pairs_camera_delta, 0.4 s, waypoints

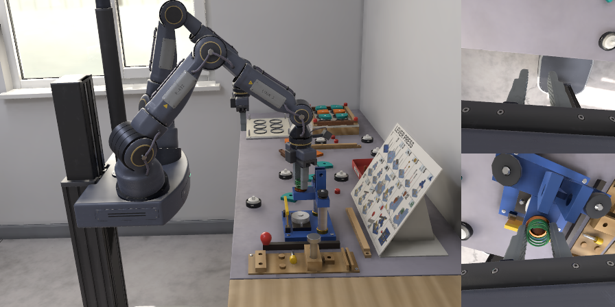R 215 90 1512, 5 94 34, 39 30 -87, 31. L 49 -103 1868, 5 94 34, -3 34 -94, 28. Base. Camera 772, -5 -94 -34

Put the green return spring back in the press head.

R: position x=+0 y=+1 z=+1 rotation rx=+0.0 ry=+0.0 rz=-0.1 grip=+11 | L: position x=+0 y=+0 z=+0 | base forward=+0 left=+0 turn_left=+0.0
